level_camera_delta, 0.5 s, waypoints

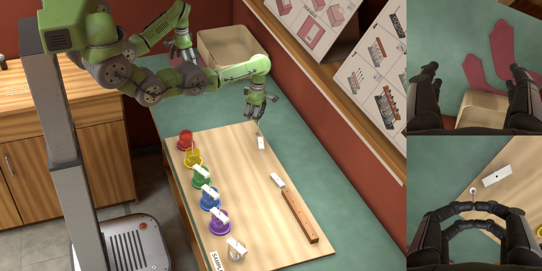R 190 1207 1518, -2 100 0, -46 -1 -89, 0, tips 19 -7 130, 18 7 129, -18 6 130, -18 -6 130. L -109 1134 1829, 0 100 0, -54 0 84, 126, tips 18 74 147, 18 -74 146, -18 -74 147, -18 74 147. Base. Camera 1301, -1 65 76, 100 2 0

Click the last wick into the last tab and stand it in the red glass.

R500508500t499508496i501486491m500487492r500513492 L500500500t500500500i500500500m500500500r500500500 B500500500
